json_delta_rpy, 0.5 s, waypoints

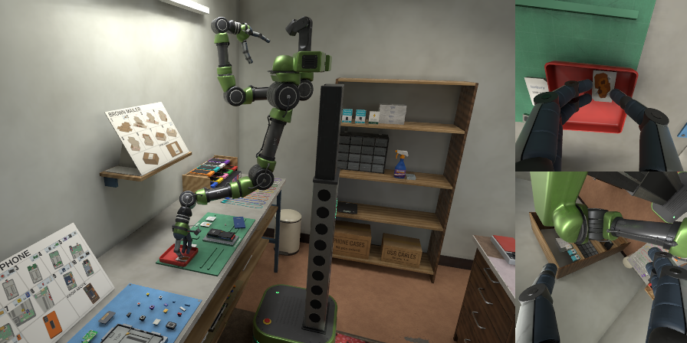R 306 -111 1761, -57 -42 -71, 50 51 -70, 126, tips 0 -75 146, 12 74 147, -12 74 147. L 455 516 894, 0 0 -100, 0 100 0, 25, tips 0 21 145, 12 -20 147, -12 -21 146. Base. Camera -202 1627 1694, 26 -91 -31, -96 -28 2

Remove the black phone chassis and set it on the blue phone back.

{"right": {"position": {"x": -0.1, "y": -0.2, "z": 0.0}, "rotation": {"roll": -0.1, "pitch": -0.1, "yaw": 0.0}}, "left": {"position": {"x": -30.9, "y": -85.4, "z": 31.8}, "rotation": {"roll": 0.0, "pitch": 0.1, "yaw": 0.0}, "grip": 0.54, "thumb": {"thumb_x": 0.0, "thumb_y": 21.9, "thumb_z": 0.0}, "index": {"index_x": 0.0, "index_y": -21.0, "index_z": 0.1}, "middle": {"middle_x": 0.0, "middle_y": -21.0, "middle_z": 0.1}}, "base": {"forward": 0.0, "left": -0.1, "turn_left": 0.0}}
